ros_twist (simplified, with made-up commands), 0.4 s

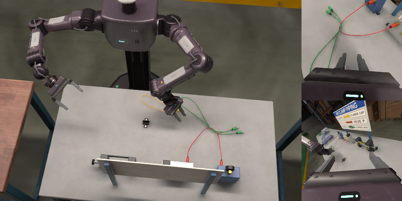R 507 -244 325, 45 80 -39, 73 -58 -36, 110. L 446 327 78, 34 56 -76, 85 -52 0, 34. Base. Camera 1275 249 1954, -44 -5 -90, -10 100 -1

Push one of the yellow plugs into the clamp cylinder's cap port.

right_twist: {linear: {x: 0.001, y: -0.005, z: -0.001}, angular: {x: 0.00, y: 0.00, z: 0.00}}
right_gripper: {position: 0.110}
left_twist: {linear: {x: -0.098, y: -0.114, z: -0.054}, angular: {x: 0.01, y: 0.01, z: 0.45}}
left_gripper: {position: 0.034}
cmd_vel: {linear: {x: 0.000, y: 0.000}, angular: {z: 0.000}}
